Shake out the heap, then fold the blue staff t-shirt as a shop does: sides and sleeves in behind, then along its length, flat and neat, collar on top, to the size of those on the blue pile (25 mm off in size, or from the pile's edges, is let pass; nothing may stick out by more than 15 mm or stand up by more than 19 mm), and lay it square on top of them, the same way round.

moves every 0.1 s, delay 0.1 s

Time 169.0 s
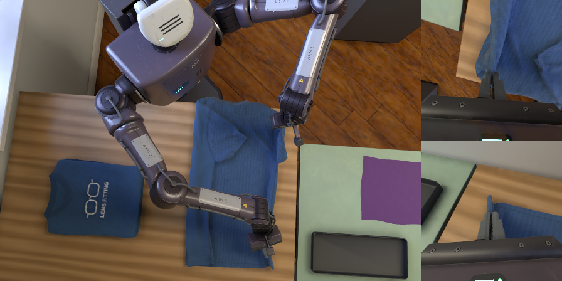C581 R557805189522570432405500469003e472726250 L570791308500600500401500485003e584700378

R489494501501501500500 L484482500501497498500e491485493
R488495501501502501500 L483482499500497498500e492488494
R489495501 L483483499500497499500e490486494
R489495501 L482484499500497499500e488484493
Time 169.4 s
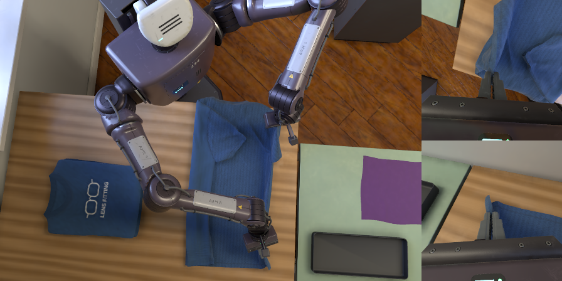C581 R552802189521571433404500471003e469724248 L563783308503600501402503481003e581693376

R489495501501501500500 L482484499500497499500e489486493
R490497501 L485487500500498499500e490489494
R493499502 L489492500501498499500e492491494
R496499501500501500500 L494496500e495495495
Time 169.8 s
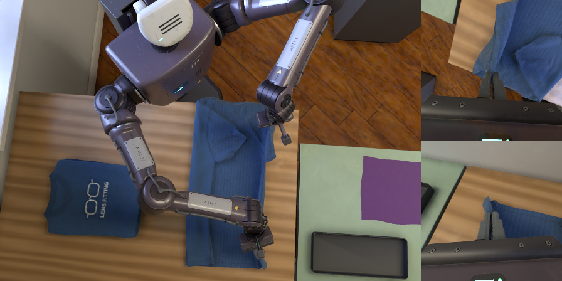C581 R548801189520572433404500472003e465722247 L556777307504600501403504477003e576687375

hold
hold
hold
hold
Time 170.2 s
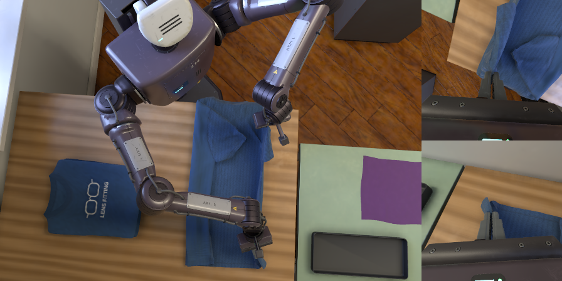C581 R547801189519572433404500473003e465722246 L554776307504600502403505476003e574685374

hold
hold
hold
hold
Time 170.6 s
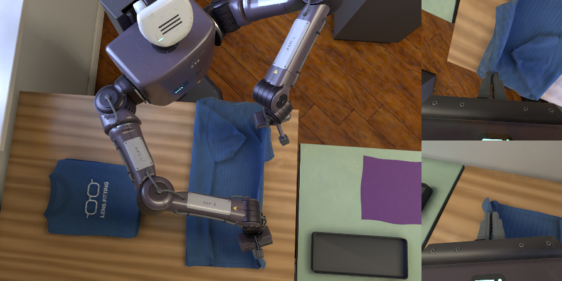C581 R547801189519572433404500472003e465722246 L554776307504600502403505476003e574685374

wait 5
Le503504498
Le507510497
Le510514496
R498499501 L497499501
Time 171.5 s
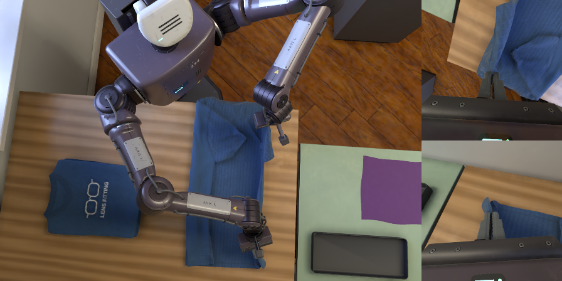C581 R547801189519572433404500472003e465722246 L554776307505600502403505476003e576687374

R496500502500500499500 L492500501500499499500
R494499502501501497500 L484501501500499498500e493494490
R492499501502501496500 L477502500500498497500e487488487
R490500501502502496500 L474503501501498497500e483485485
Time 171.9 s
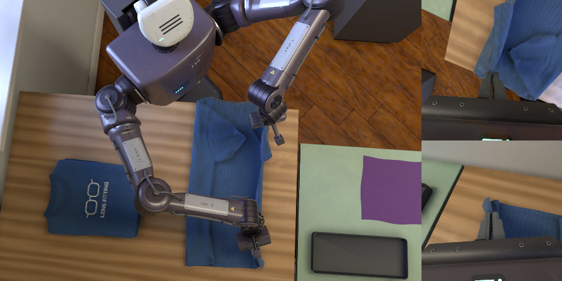C581 R546801190520572434404502473003e462722245 L551776307506600502403506475003e576688372

R490501501501502496500 L475504501501498497500e482486484
R491501501501501496500 L476505501501498497500e484489483
R492502502502501496500 L477506501500498497500e487495481
R492502502502502496500 L478507501500498498500e489499481
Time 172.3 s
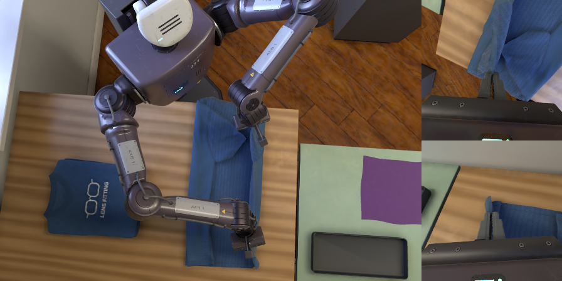C581 R542801190523572435404508475003e456722243 L540778307511599504405511472003e568682365

R492502502502502496500 L478508501501498498500
R492502502501502496500 L479509501501498497500
R492502501501502495500 L480509501501498497500
R492502501502501495500 L480510501501498497500
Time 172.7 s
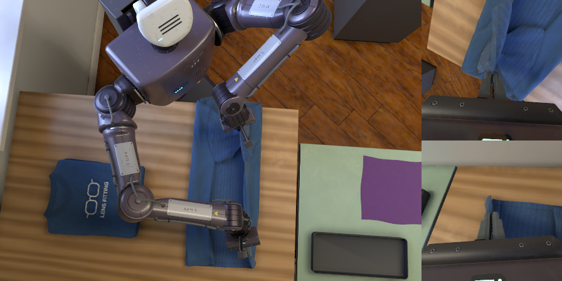C581 R538803190526573436404515478003e451722241 L531782307515599505406516469003e563682356

R492503502502501495500 L481511501500497497500
R492504502502502495500 L482513502500497497500
R493504502502502495500 L482515503501498497500
R494504502502502496500 L483517502501498497500
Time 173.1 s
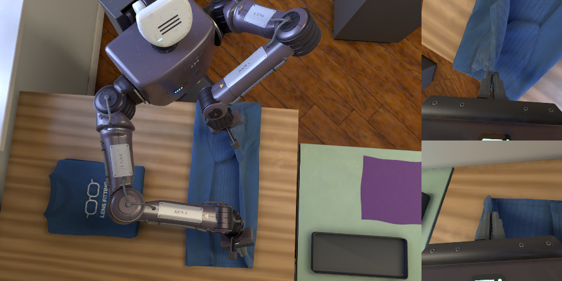C581 R535805190530572438405524482003e445723240 L521788307520598508409521465003e557683346

R493505502502502496500 L484518501501497497500
R493505502502502495500 L485519502501497497500
R493505501502502495500 L486519502501498497500
R494506501502502495500 L488519501501498497500
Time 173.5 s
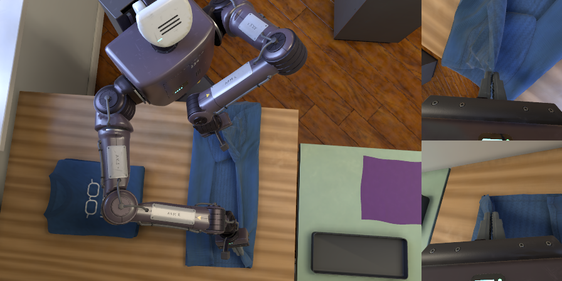C581 R531807190533572439406531486003e440725239 L514797307524596510411527462003e549688336

R495507502501502495500 L489520502501497497500
R495507502501502496500 L490520501501497497500
R496508502502502496500 L490520501501498497500
R496507501502502496500 L492519501500499497500e487519485
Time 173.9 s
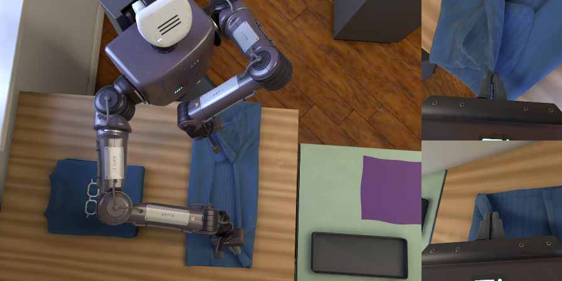C581 R529811191536571440408538489003e435727239 L509806307529595514414532460003e542694327

R497506501501501497500e499502500 L494515501500499498500e494519488
R498504502500501498500 L497509502500499499500e496515492
L499504502
hold
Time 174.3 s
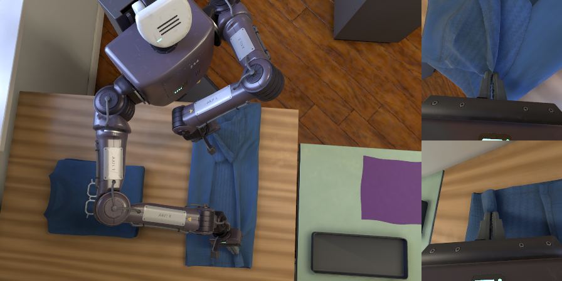C581 R528814190538571441410542492003e434728239 L507812307531594514416534459003e538702322

L500499501
hold
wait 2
R502499501 L501499502
hold
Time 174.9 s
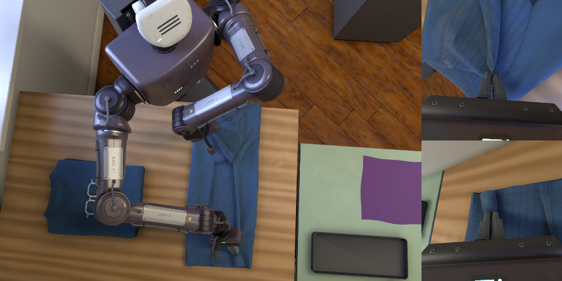C581 R528814191538571441410542492003e433728239 L507812307531594514416534459003e538702322

hold
hold
R499499501501500497500 L500500501
R499499501502500493500 L499500501
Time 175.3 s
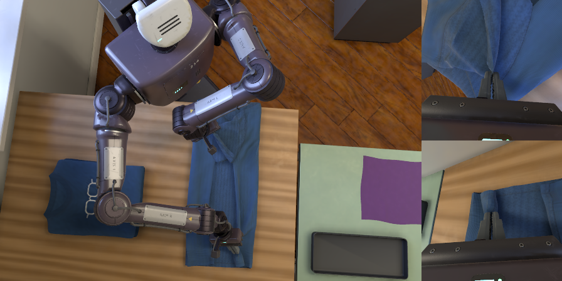C581 R529814191539571441410543492003e434729239 L507812307531594514416534459003e538702322

R498500501502499489500 L497501500
R497500502503499486500 L497501500e500508497
R497500501503500485500 L497500500e501508497
R498500501503500486500 L497500500
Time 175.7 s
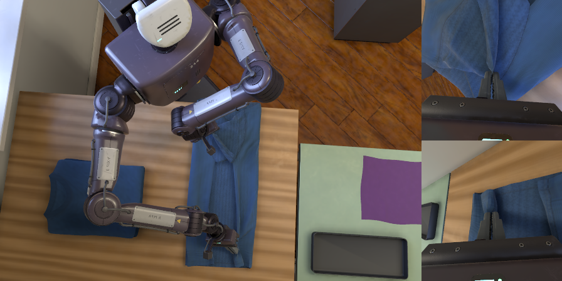C581 R528814191551565444419558494003e426731239 L506812307531594514416534459003e538703322

R499500502502499488500 L498501500
R499500502502499491500 Le501507498
hold
R500499501500500499500
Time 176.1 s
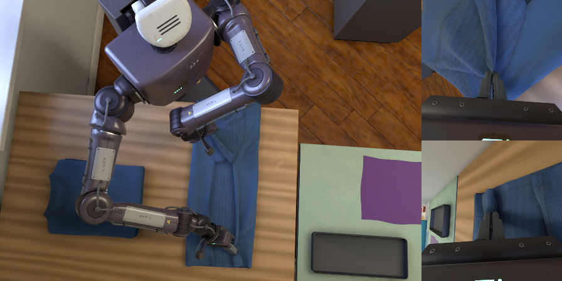C581 R527815191561558447429570496003e419734240 L505813306531594514416534459003e538705321

hold
hold
R499498501500500500521 L499499502500500500527
R499497501 L499498501e496496500
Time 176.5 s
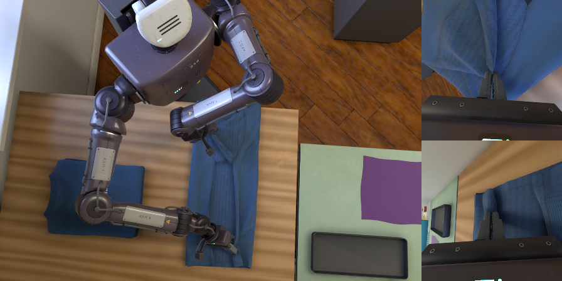C581 R527815191561558446429571496003e419734240 L505813306531594514416534459003e539706321

R498495501 L498498500e495499499
R496494502 L497498500e499504498
R495495502 L497498500e501507498
R495496502 L497499499e501507498
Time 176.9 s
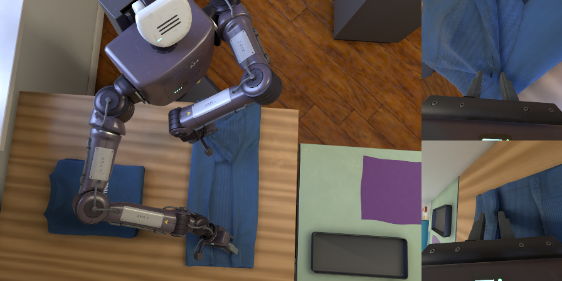C581 R525813191561558447429571496024e417733240 L504812306531594514416534459030e538705321

Le500506498
hold
R500499501
hold
R499498501 L500498502
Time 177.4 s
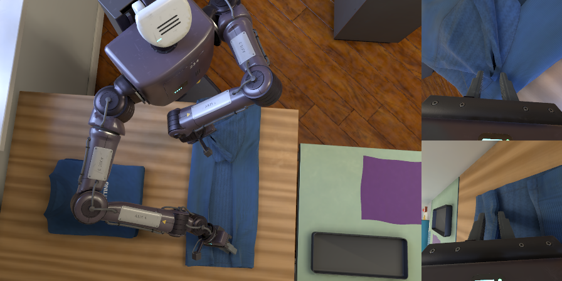C581 R524813191561558447429571496024e416733240 L503812305531594514416534459030e538707320

R495492502 L499492501
R491485504 L499485499e496487504
R490481505500500502500 L498480498500500501500e494477508
R492481505500500504500 L498479498499501502500e497475511
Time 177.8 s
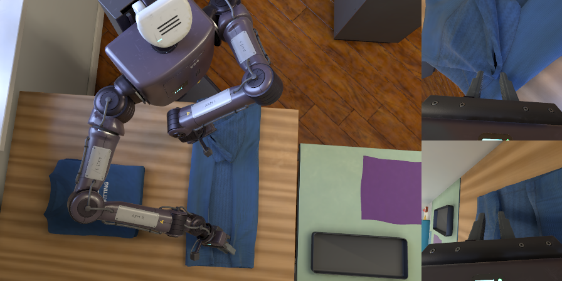C581 R522810191561558447429571496024e413732241 L503809305531594514416534459030e538705321

R496484505500500509500 L501483497498502505500e506479513
R500488505501500513500 L503486496498503507500e514485513
R503490505501500515500 L506489495497503508500e519490513
R502491504501500516500 L507490495497503508500
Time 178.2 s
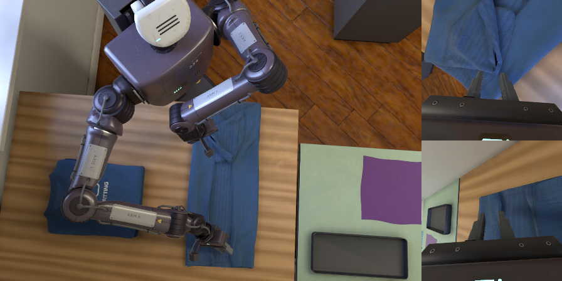C581 R520803193555564447423563496024e413727241 L503802303526596512413529460030e541695327

R502491504501501515500 L509491495497503508500
R502491504501501515500 L510492495497503508500
R503493504501500515500 L512493495497503507500
R504494504501500515500 L514493494497503507500
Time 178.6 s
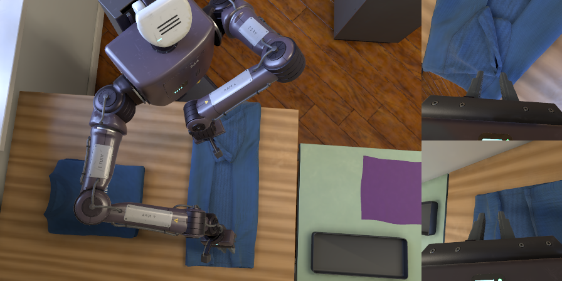C581 R521800194539576448410544497024e425722240 L506798300515599507408516463030e551693334

R506494504501500515500 L517494493497503508500
R508495504501500516500 L519496493497503508500e528508519
R509496504500500516500 L521497492497503508500e527510519
R510497503500500515500 L522497492497503507500
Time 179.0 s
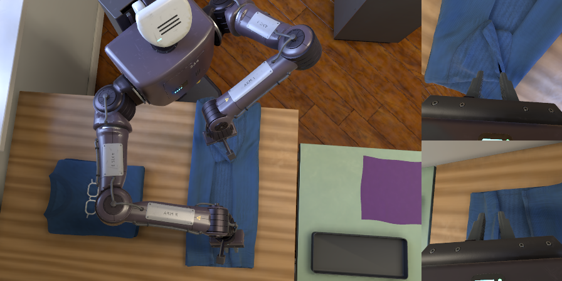C581 R524797195518584449402519497024e441717240 L514795297502600501405502468030e563694342

R509498502501500511500 L519498494498503506500
R506498503501501508500 L513499496499502504500
R502499502 L506499498499501502500
R500499501499500501500 L501499500
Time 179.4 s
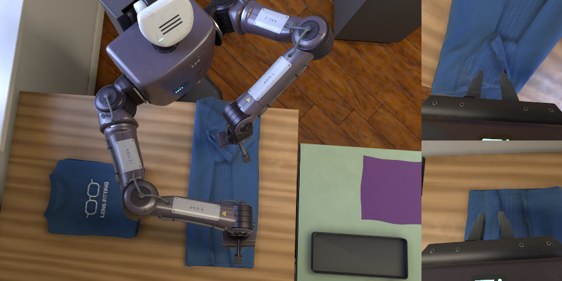C581 R528797196502587450400501498024e457716244 L523794293492600498404492472030e571696349

hold
hold
L502503500500498499479
L504508499500495499500
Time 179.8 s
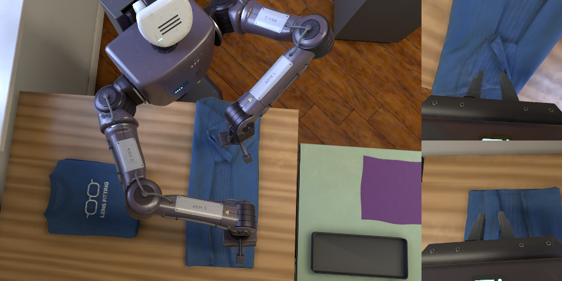C581 R528797196501586450400500498024e458716245 L523794293492600498404491472030e571696350

L505514499501493498500
L506517499501492497500
L505518499501491497500
L504519499501491497500
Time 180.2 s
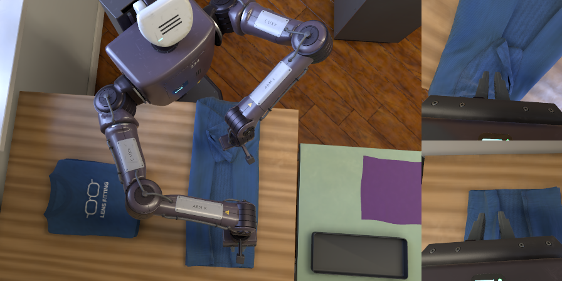C581 R528797196501586449400500498024e458716245 L525800292495600498407495463008e571699347

L503519499501491497500
L502519499500491498500
L501519499500494498500
L499518499500497499500
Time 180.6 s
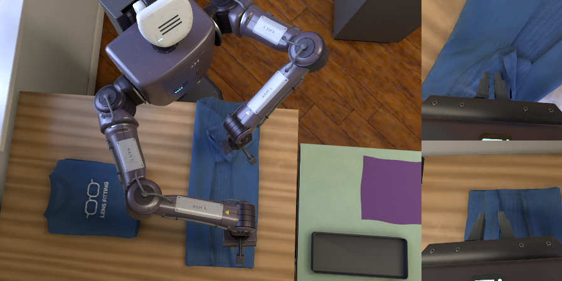C581 R528797196501586449400500498024e458716245 L527808291499600500413499451008e570705342

L499514499
L499510501
L499505501
hold
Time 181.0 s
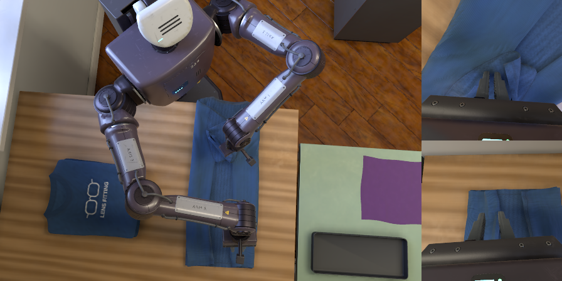C581 R528797196501586449400500498024e458716245 L527815290500600500415500448008e569709339

hold
L497499499
L494499496
L491500493
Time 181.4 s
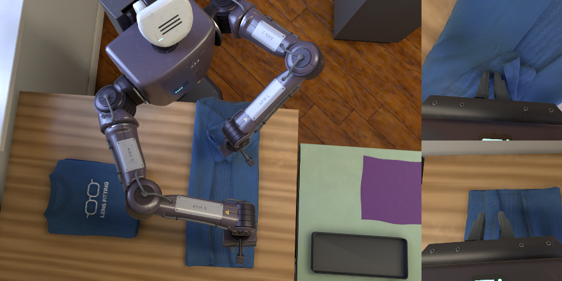C581 R528797196501586449400500498024e458716245 L526816290500600500415500448008e569709338

L489500492
L487499491e487500488
L487499491
L488500491
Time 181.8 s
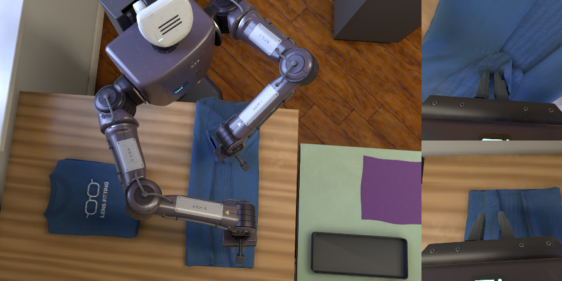C581 R528797196501586449400500498024e458716245 L521816285500600500415500448008e565709334

L488500491500500500500
L488499490
L487499490
L487499491
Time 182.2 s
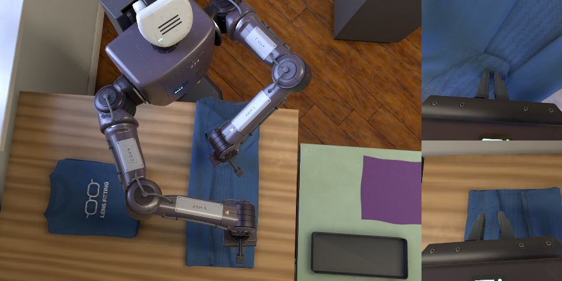C581 R528797196501586449400500498024e458716245 L515816280500600500415500448008e560710330

L488499492
L490496492
R500499502 L491493493
L491490493
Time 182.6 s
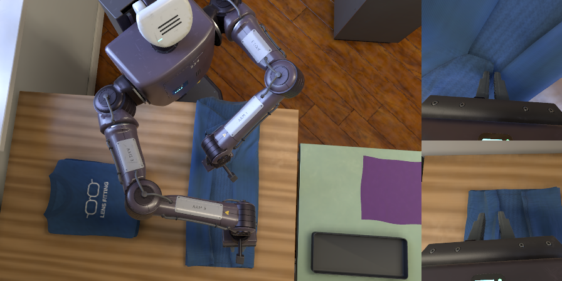C581 R528797196501586449400500498024e458716245 L510815276500600500415500448008e555711326

L493487495
L499486498
L504485501
L507484502
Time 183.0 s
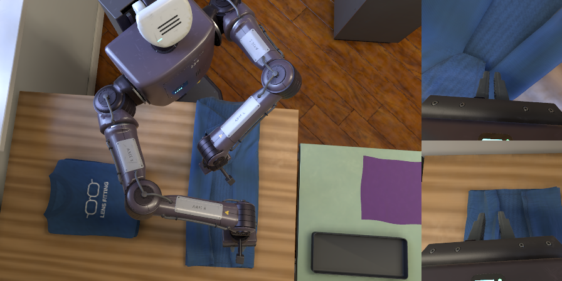C581 R528797196501586449400500498024e458716245 L508810274500600500415500448008e552709325

L507485503
L507485502
L506484502
L506485502
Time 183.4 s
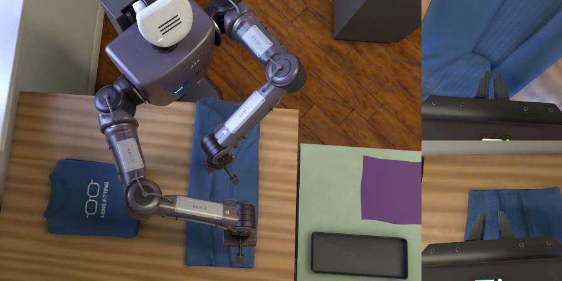C581 R528797196501586449400500498024e458716245 L512803274500600500415500448008e555705328

L506486502
L505488502
L504491502
L502495502
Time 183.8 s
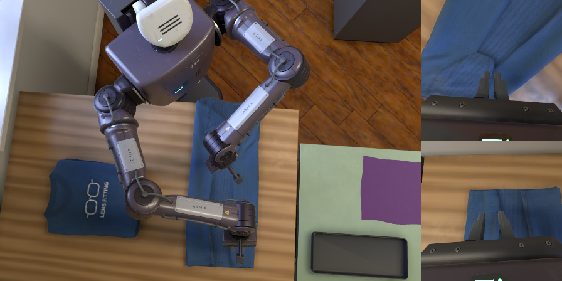C581 R528797196501586449400500498024e458716245 L514797275500600500415500448008e556702331

hold
L500499501
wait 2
R500499502
R501499503 L500500503 B501501498
R503499504500499500500 B501501496
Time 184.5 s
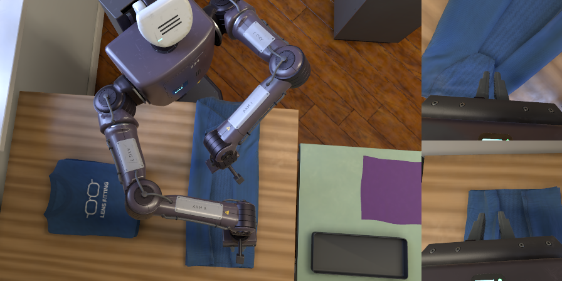C581 R528797196501586449400500498024e458716245 L514797275500600500415500448008e556701331

R504499504 L501499503500499500500 B502501495
R504499504500499500500 L501499504 B502502494
R505499505500498500500 L501499505500499500500 B503503493
R506499507500498500500 L502499506500498500500e500498502 B503503492
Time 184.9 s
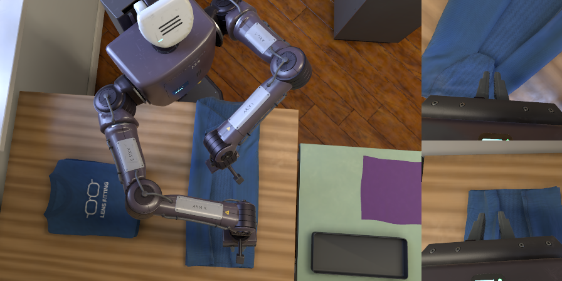C581 R528797196501586450400500498024e458716245 L514797275500600500415500448008e557701330

R507498508500498500500e508499503 L502500506500498500500 B504503490
R507498507500498500500e508499503 L501500506500498500500 B504503489
R508499507500497500500e508499503 L501499506500497500500 B505504488
R509500508500497500500 L502499507500497500500 B505504487
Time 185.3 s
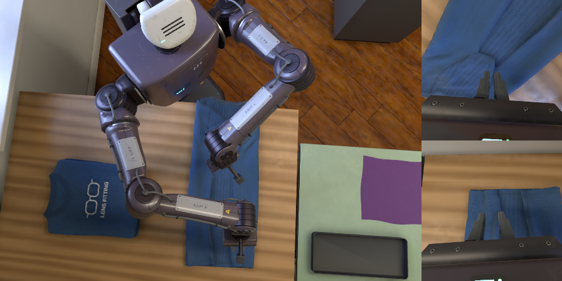C581 R528796196501586450400500498024e458715245 L514797275500600500414500448008e559701328

R510499509500497500500 L503499508500497500500 B505505485
R511499510500497500500 L502500508500497500500 B506505484
R511498511500497500500 L502500509500497500500 B507505483
R512499511500497500500 L503500509500496500500 B507505483
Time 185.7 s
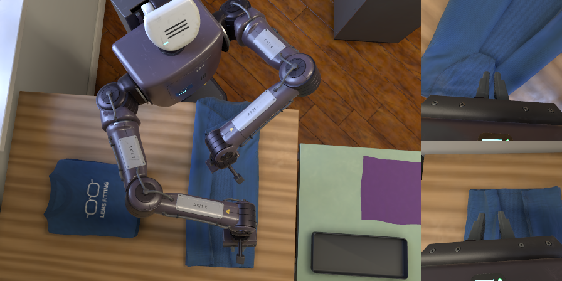C581 R528797196501587450400500497024e458715246 L514797275500600500415500448008e563701325

R512500511500496500500 L502500509500496500500 B507506482
R512499511499496500500 L502499509500496500500 B507506481
R513498512499496500500 L503499510500496500500 B507506480
R514499513500496500500 L503499510500496500500 B507507479
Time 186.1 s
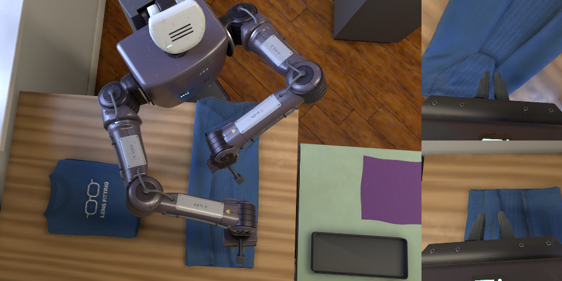C581 R528797196501586450400500498024e459715247 L514797275500600500415500448008e567701320

R515499513500495500500 L502499511500496500500 B508507478
R515499513500495500500 L503499511500496500500 B509507478
R515499513500496500500 L503500510500496500500 B509507478
R515500513500496500500 L503500510500495500500 B509507477
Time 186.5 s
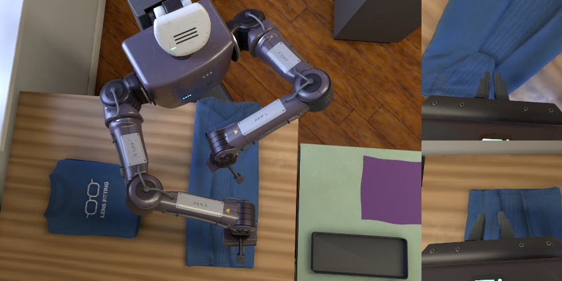C581 R528796196501586449400500497024e459715248 L514796275500600500415500448008e572701314

R516499514500495500500 L503499511500495500500 B509507477
R516499514500495500500 L503499512500495500500 B509507476
R516499514500495500500 L503499511500495500500 B509508476
R516499514500495500500 L502500511500496500500 B509508476
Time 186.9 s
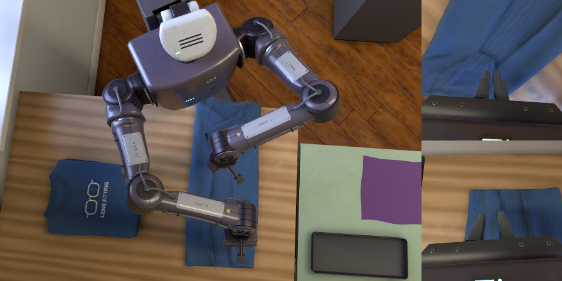C581 R528797196501586450400500497024e459715248 L514797275500600500415500448008e576702307

R516499514500495500500 L503500512500495500500 B509507476
R516500514500495500500 L503499511500495500500 B509507476
R515500513500495500500 L502499511500495500500 B509508476
R515499514500495500500 L503500511500495500500 B509508476
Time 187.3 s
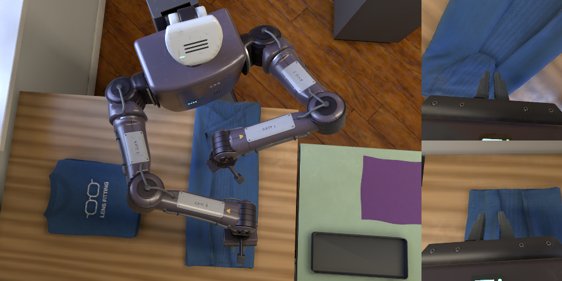C581 R529797196501586450400499497024e459715249 L514797275500600500415500448008e579702299

R516499514500496500500e510498504 L504500511500495500500 B509507476
R516499513500496500500 L503499511500496500500 B509507477
R515499513500495500500 L502499511500496500500 B509507477
R514499513500495500500 L502500511500495500500 B509507477
